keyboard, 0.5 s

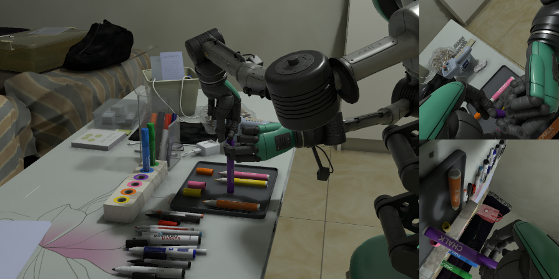R 54 447 1151, -82 19 55, -55 2 -83, 12, tips 14 35 123, 23 62 125, 6 63 125, -10 43 56, -22 42 51. L 34 413 1144, -7 99 -14, -42 -16 -89, 20, tips 15 -28 124, 23 -60 123, 6 -66 125, -10 -41 66, -22 -39 60. Base. Camera 1016, 0 35 94, 100 0 0

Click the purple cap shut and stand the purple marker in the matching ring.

R> x12 thumb 0 -3 1 index 0 2 1 middle 1 0 0 L> a1 r20 s2 z8 index 1 -8 2
